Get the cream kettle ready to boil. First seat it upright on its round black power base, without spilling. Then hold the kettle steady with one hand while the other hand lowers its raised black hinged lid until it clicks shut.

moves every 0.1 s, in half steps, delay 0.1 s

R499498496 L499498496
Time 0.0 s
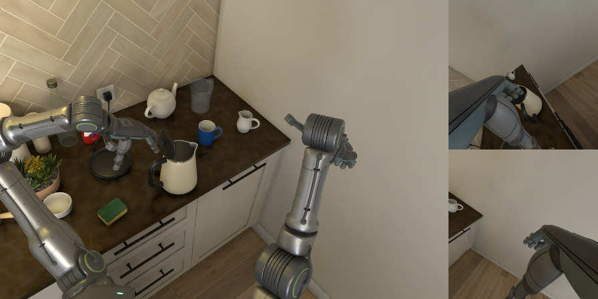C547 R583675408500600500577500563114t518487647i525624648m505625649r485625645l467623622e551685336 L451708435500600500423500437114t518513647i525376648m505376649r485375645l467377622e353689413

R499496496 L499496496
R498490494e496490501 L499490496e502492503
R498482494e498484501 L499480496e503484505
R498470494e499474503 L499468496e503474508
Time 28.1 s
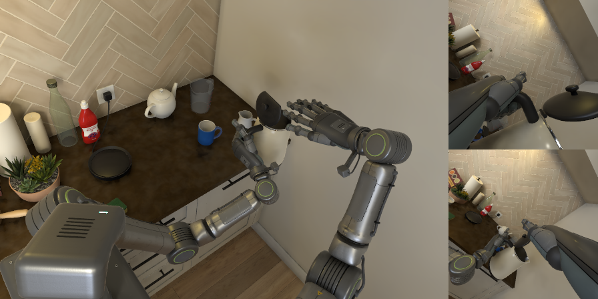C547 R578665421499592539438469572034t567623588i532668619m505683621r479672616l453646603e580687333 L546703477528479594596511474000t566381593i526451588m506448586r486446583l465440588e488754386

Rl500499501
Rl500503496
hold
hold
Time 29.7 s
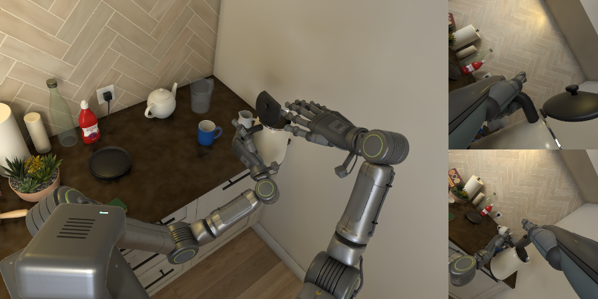C547 R576667421499592539438469572034t567623588i532668619m505683621r479672616l453644605e580688333 L545703477528479594596510474000t566381593i526451588m506448586r486446583l465440588e488754386

R433568544
R426576548
R426576548
R432570542499502498500
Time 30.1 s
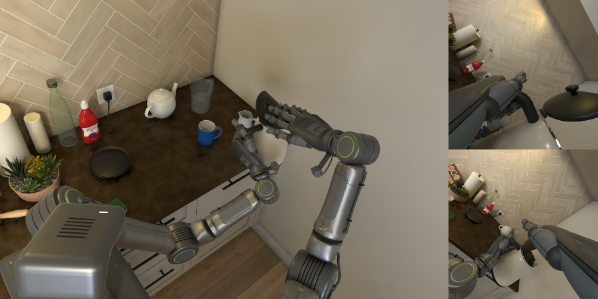C547 R567676428500592539438469572034t567623588i532668619m505682621r479672616l453644605e571697339 L545703477528479594596510474000t566381593i526451588m506448586r486446583l465440588e488754386

R439562538 L498490494
R445554534
R464548536501504502500
R489540541499510506500
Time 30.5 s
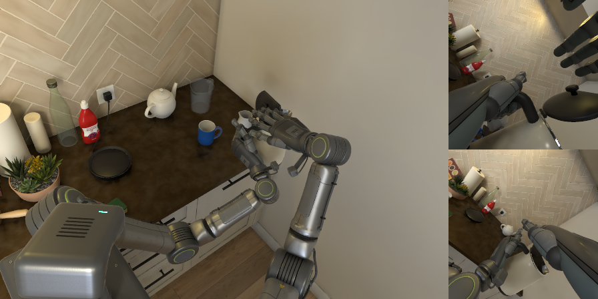C547 R557689437501593538438470573034t567623588i532668619m505682621r479672616l453644605e560705343 L545703477528479594596510474000t566381593i526451588m506448586r486446583l465440588e488754386

R515530545498518511500
R538518547495524515500
R549508549493528519500
R552500550489532524500
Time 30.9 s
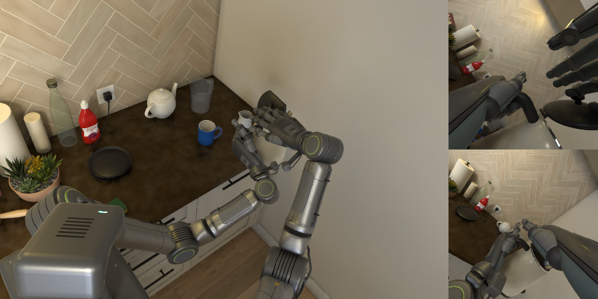C547 R559694445498593536448469579034t567623588i532668619m505682621r479672616l453644605e557705345 L545703477528479594596510474000t566381593i526451588m506448586r486446583l465440588e488754386

R549498549489534524500
R544500545490532521500
R539510537494526516500
R532522527497520509500
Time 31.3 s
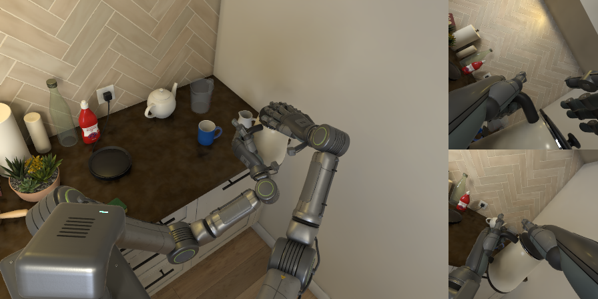C547 R567695454492595530466469589034t567623588i532668619m505683621r479672616l453644605e560696346 L545703477528479594596510474000t566381593i526451588m506448586r486446583l465440588e488754386

R522532515
R512538504
R503540498
R498540494
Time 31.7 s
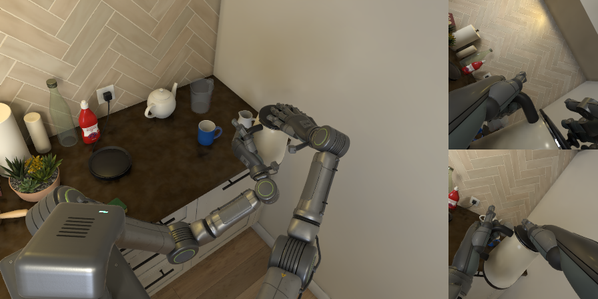C547 R570701457491595530473469591035t567623588i532668619m505684620r479672616l453644605e560694347 L545703477528479594596510474000t566381593i526451588m506448586r486446584l465440588e488754386

R496540493 Li501498496
R495540492m500496505
R496538493m500495506
R497534492i500503497m501491511
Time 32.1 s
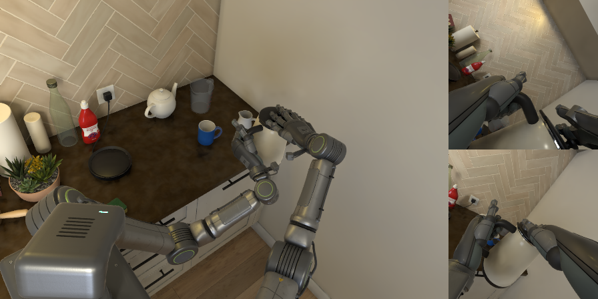C547 R570706457491594532474467591038t567623588i532668619m504689612r479672616l453644605e559700346 L545704477528480594596512474000t566381593i526452589m506448587r486446584l465440588e488754386

R497530492i500503497m502489514
Ri500502497m503487516l500499501
Ri500501498m503485518l499502497 Li501498495
Rm504484520
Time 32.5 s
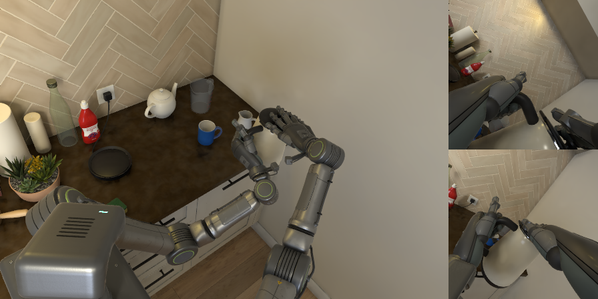C547 R571709458491594534474465590040t567623588i531671616m503691610r479672616l453642606e558703345 L545704477528481594596513474000t566381593i526452589m506448587r486446584l465440588e488754386

Ri501502497m504483521
Ri501502496m505482521
R495508492i501502496m505482521 Lm500498497
R495492492i501502495m505481521
